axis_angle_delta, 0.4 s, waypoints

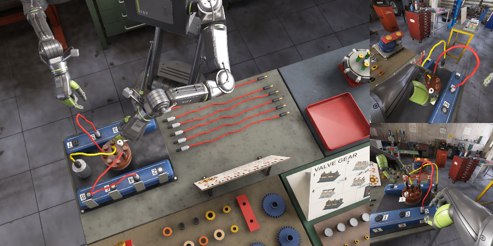R 557 -124 213, 2 52 -85, 98 17 13, 12, tips 15 28 125, 15 66 126, 6 44 74, -10 40 66, -21 39 59. L 611 62 225, -9 -60 -79, -99 0 12, 29, tips 15 -29 124, 21 -102 125, 6 -44 74, -10 -41 66, -21 -39 60. Base. Camera 1006 462 1458, -37 -13 -92, -34 94 0

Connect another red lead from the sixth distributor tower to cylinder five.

right position: 0.0 0.0 0.0; gripper: 1.2; index: 0.0 0.0 0.0; middle: 0.0 0.0 0.0; ring: 0.0 0.0 0.0; little: 0.0 0.0 0.0
left position: -0.8 -0.1 0.6; rotation: -0.70 0.37 -0.61 0.1; gripper: 2.9; thumb: 0.0 0.0 0.0; index: 0.0 -0.4 -0.1; middle: 0.0 0.1 0.0; ring: 0.0 0.0 0.0; little: 0.0 0.0 0.0
base: 0.0 0.0 0.0
